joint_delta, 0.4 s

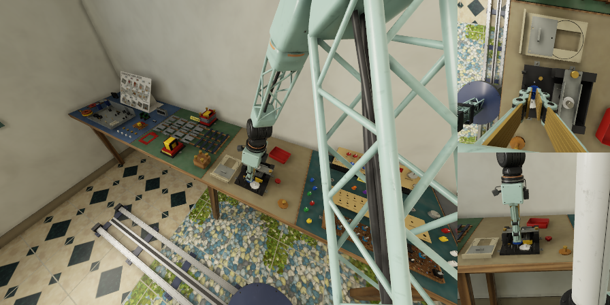R joints -36 40 122 0 17 -53, 546 379 71, 0 0 -100, 100 0 0, 11. Torso joints 152. Camera 51 248 782, 61 33 -72, 48 -88 0

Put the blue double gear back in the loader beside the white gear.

R500506500499495502497
